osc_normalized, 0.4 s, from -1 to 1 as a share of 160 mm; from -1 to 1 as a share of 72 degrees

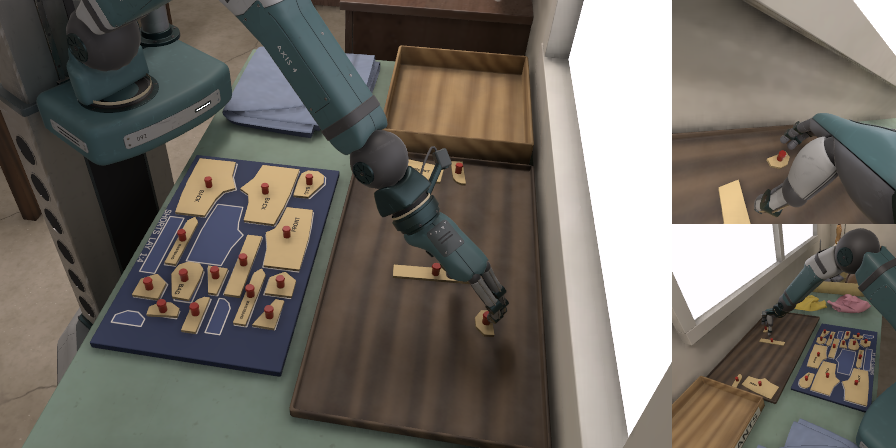R 748 98 44, 16 30 -94, 96 -28 8, 80, tips 15 -1 124, 24 94 125, 7 94 125. Base. Camera 1023 -493 738, -50 55 -67, 74 67 0

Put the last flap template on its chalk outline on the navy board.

[0.030, -0.009, 0.090, -0.061, 0.030, 0.060, 0.09, 0.000, 0.101, 0.001, 0.000, -0.107, 0.000, 0.000, -0.105, 0.000, 0.000, 0.000, 0.000]
